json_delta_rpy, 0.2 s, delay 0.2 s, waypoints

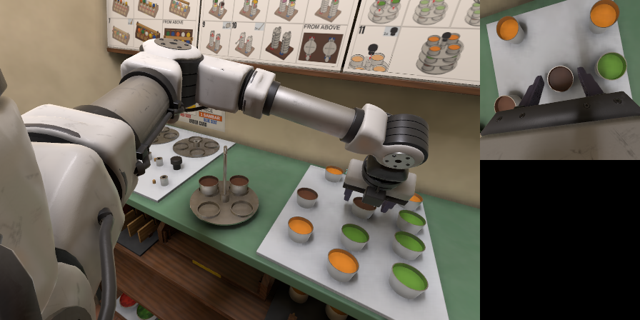R 784 -180 48, 53 -1 -85, -1 -100 1, 66. Camera 274 -114 364, 78 40 -48, 48 -88 5

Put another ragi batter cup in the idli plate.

{"arm": {"position": {"x": -0.3, "y": 0.1, "z": -4.5}}}
